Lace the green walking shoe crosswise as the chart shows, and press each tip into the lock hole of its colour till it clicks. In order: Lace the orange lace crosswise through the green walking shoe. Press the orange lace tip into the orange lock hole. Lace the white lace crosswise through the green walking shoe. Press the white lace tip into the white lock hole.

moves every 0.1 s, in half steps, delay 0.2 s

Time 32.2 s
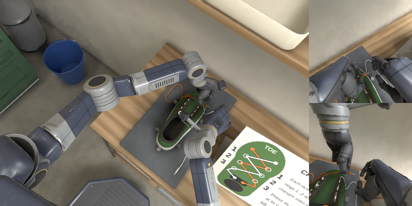C568 R567723327509589545576464555005t518533607i518561608m507543574r490540566l479539560e559710215 L560723338497586450429463441000t518463606i519447608m507455563r490457556l478458551e467678326

R483502510520484515500 L480478524514508511500
R486502508514488511500 L482484519511508510500
R490502507510492507500 L488490512508506507500
R493500503506496504500 L492494506
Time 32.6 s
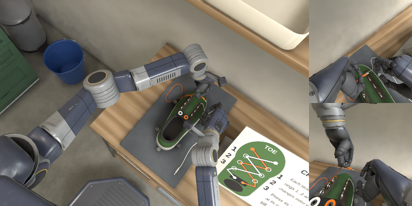C568 R563723330492580559572464559005t518533607i518561608m507543574r490540566l479539560e557713208 L555719344487590458428463441000t518463606i519447608m507455563r490457556l478458551e468673327

R497500499
L497498499
hold
hold
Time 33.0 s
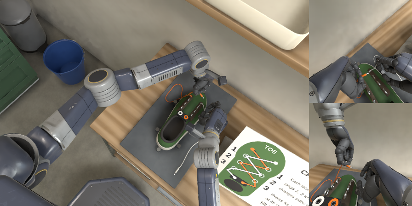C568 R561723331487577562571463560005t518533607i518561608m507543574r490540566l479539560e557714207 L554717346483591462428462442000t518463606i519447608m507455563r490457556l478458551e468671327

hold
L493504508501502502500
R497500499 L488512517501506502500
R496506500 L487520515499510503500
R495512502 L486530508499512503500
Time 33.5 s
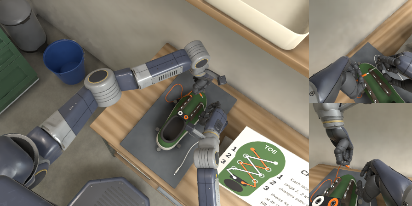C568 R561723331487577562571463560005t518533607i518561608m507543574r490540566l479539560e557714207 L553718347482591462428462443000t518463606i519447608m507455563r490457556l478458551e469671327

R495518502 L489534496499510503500
R495520502 L493534484499508503500
R493520503 L496528476501506502500e497510499
R495518502 L496520476e494512501
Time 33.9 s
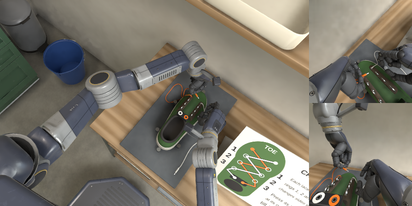C568 R561727332487577562571464560005t518533607i518561608m507543574r490540566l479539560e555715207 L551725348477590463424460449000t518463606i519447608m507455563r490457556l478458551e469673326

R494512501 L496512482e497510499
R496506500 L497508488
hold
hold
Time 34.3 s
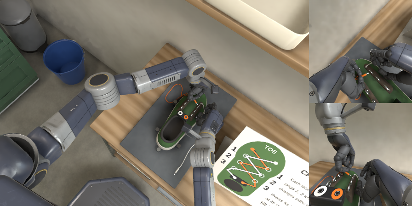C568 R560730332487577562571463560005t518533607i518561608m507543574r490540566l479539560e553716207 L551729344476590464423459450000t518463606i519447608m507455563r490457556l478458551e468676326

hold
hold
hold
R500498500
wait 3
